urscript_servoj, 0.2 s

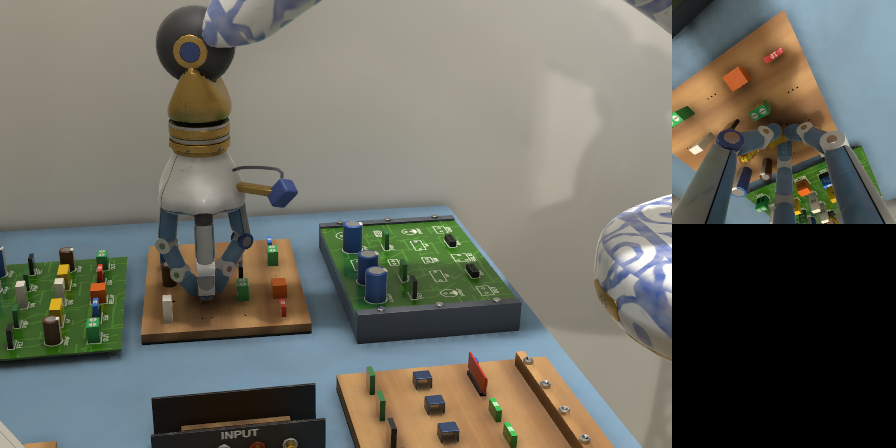R joints -2 53 -8 71 8 56 -39, 640 -23 34, 1 0 -100, 84 54 1, 6, tips 0 -12 145, 8 4 144, -10 7 146. Torso joints 480. Base. Camera 604 848 455, -11 -92 -38, -99 11 1
servoj([-0.0355, 0.9214, -0.1338, 1.2453, 0.1345, 0.9739, -0.6885])
rq_move(244)
set_thumb([0.000, -0.012, 0.145])
set_index([0.008, 0.004, 0.144])
set_middle([-0.010, 0.007, 0.146])
set_torso([0.480])
set_base([0.000, 0.000, 0.0000])

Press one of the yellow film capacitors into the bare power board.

rq_move(255)
set_thumb([0.000, 0.000, 0.139])
set_index([-0.004, -0.002, 0.136])
set_middle([0.006, -0.004, 0.135])
set_base([0.000, 0.000, 0.0001])
